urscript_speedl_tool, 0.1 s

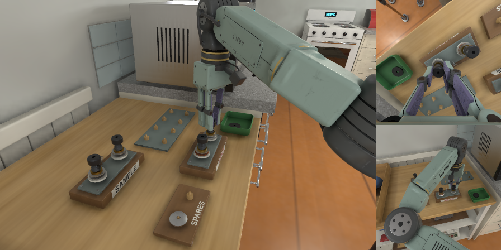R 62 279 546, 0 100 0, -79 0 -62, 24. Camera 369, 0 48 88, 100 -1 0

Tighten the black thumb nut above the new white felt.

speedl(in_tool([-0.005, -0.001, 0.000, 0.00, 0.00, -0.99]), a=5)
rq_move(213)
